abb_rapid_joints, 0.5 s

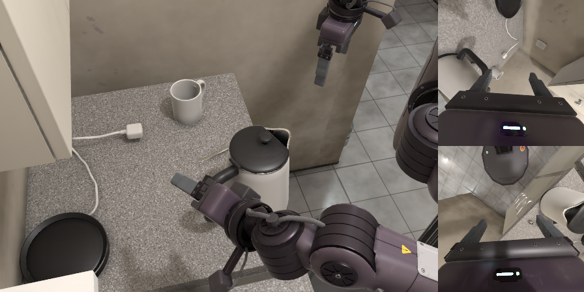R joints 146 11 -100 116 -63 49 -158, 305 37 267, 0 0 -100, 0 100 0, 110. L joints 85 142 -75 131 -35 30 20, 361 456 268, 82 -27 -50, 56 27 78, 82. Torso joints 721. Camera 129 758 865, 34 -53 -78, -85 -53 0
T_ROB_R: MoveAbsJ [145.9,11.0,-100.4,115.5,-62.5,49.2,-158.2], vmax, fine, tool0;
T_ROB_R: g_MoveTo 110.0;
T_ROB_L: MoveAbsJ [85.2,141.6,-75.3,131.3,-35.1,29.8,20.4], vmax, fine, tool0;
T_ROB_L: g_MoveTo 82.0;
Set_torso [720.8];

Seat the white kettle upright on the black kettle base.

T_ROB_R: MoveAbsJ [145.9,10.9,-100.5,115.5,-62.5,49.2,-158.2], vmax, fine, tool0;
T_ROB_L: MoveAbsJ [87.8,145.5,-93.5,131.7,-23.2,39.5,-6.2], vmax, fine, tool0;
T_ROB_L: g_MoveTo 67.0;
